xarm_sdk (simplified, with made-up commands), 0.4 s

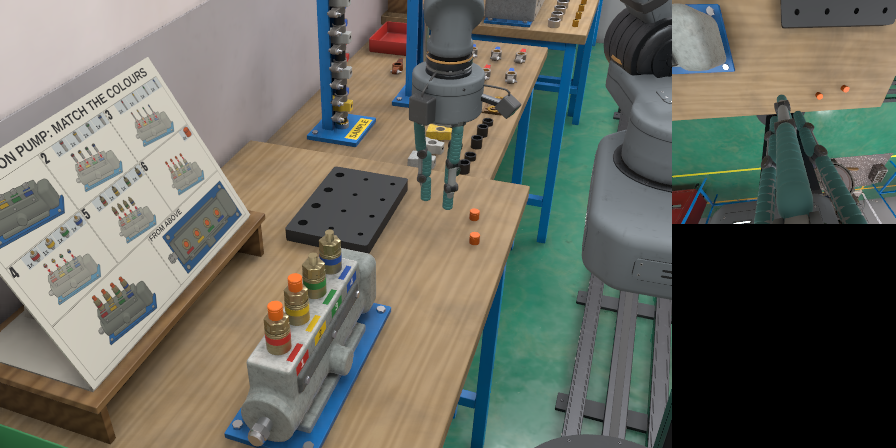R 371 -3 920, 0 0 -100, 62 -78 0, 31. Base. Camera 182 950 1512, 30 -78 -56, -94 -34 -3
arm.set_servo_cartesian([370.5, -2.6, 919.9, -179.9, -0.3, 38.4])
arm.set_gripper_position(204)
base.move(0.0, 0.0, 0.0)

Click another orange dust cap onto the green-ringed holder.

arm.set_servo_cartesian([340.3, -84.0, 875.0, -180.0, 0.1, 38.3])
